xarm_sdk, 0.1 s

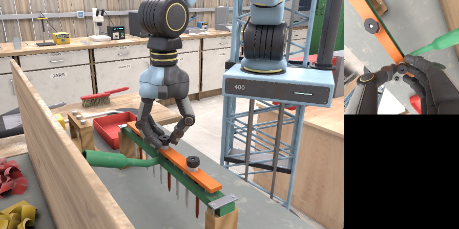R 597 -146 179, 0 0 -100, 34 -94 0, 22, tips 0 -22 175, 30 15 176, 0 23 179, -30 14 176. Camera 1210 144 495, -85 -38 -36, -40 92 -1
arm.set_servo_cartesian([596.9, -146.2, 178.7, 179.7, 0.1, 19.9])
arm.set_gripper_position(122)
arm.move_thumb(0.0, -21.9, 175.4)
arm.move_index(30.3, 14.8, 176.3)
arm.move_middle(0.0, 23.3, 178.6)
arm.move_ring(-30.3, 14.3, 176.3)

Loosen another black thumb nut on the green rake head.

arm.set_servo_cartesian([597.8, -148.0, 179.2, 179.7, -0.1, 44.5])
arm.set_gripper_position(41)
arm.move_thumb(0.0, -12.2, 172.2)
arm.move_index(30.3, 14.6, 176.4)
arm.move_middle(0.0, 13.0, 175.5)
arm.move_ring(-30.3, 14.7, 176.3)
